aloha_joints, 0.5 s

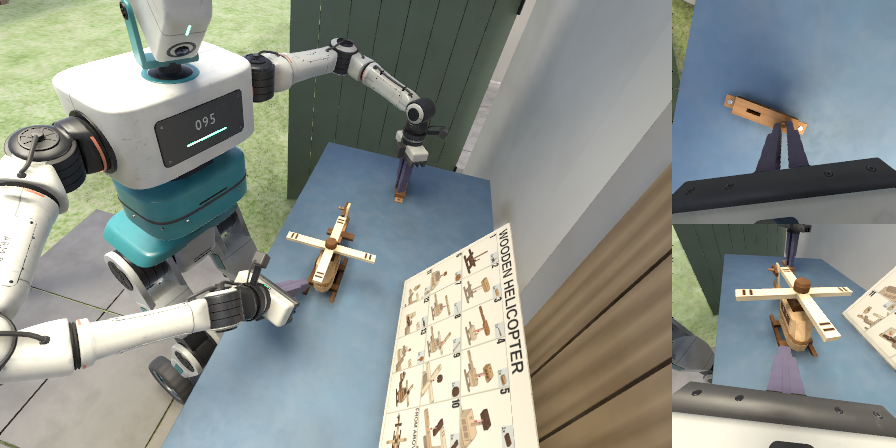R joints 76 48 -102 112 -68 26 -50, 397 6 38, 3 81 -58, 100 -3 0, 0. L joints 87 84 -96 96 88 -80 -119, 398 509 31, 1 0 -100, 76 -65 1, 11. Torso joints 337. Base. Camera 691 -408 733, -35 63 -69, 82 57 11
[1.521, 1.471, -1.680, 1.672, 1.543, -1.403, -2.071, 0.08, 1.321, 0.842, -1.780, 1.953, -1.181, 0.458, -0.869, 0.00, 0.337, 0.000, 0.000, 0.000]

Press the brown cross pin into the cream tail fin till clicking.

[1.576, 1.479, -1.611, 1.705, 1.564, -1.534, -2.075, 0.00, 1.320, 0.842, -1.779, 1.952, -1.180, 0.458, -0.870, 0.00, 0.338, 0.000, 0.000, 0.000]
